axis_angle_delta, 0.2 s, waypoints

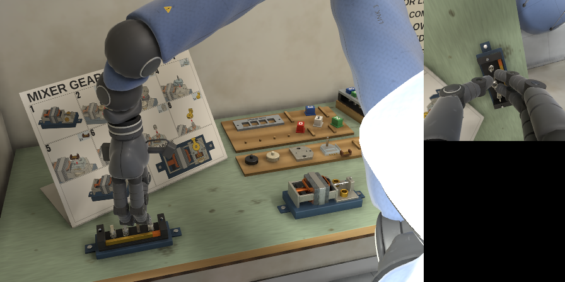R 579 -339 71, 0 0 -100, -19 98 0, 2, tips 0 -13 177, 15 9 177, -15 13 179. Base. Camera 184 333 662, 29 -82 -50, -95 -31 -5

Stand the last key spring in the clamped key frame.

position: 0.0 0.0 -0.3; rotation: 0.09 -0.03 -1.00 1.0; gripper: 0.0; thumb: 0.0 0.4 -0.1; index: 0.0 0.1 0.0; middle: 0.0 -0.5 -0.2
base: 0.0 0.0 0.0
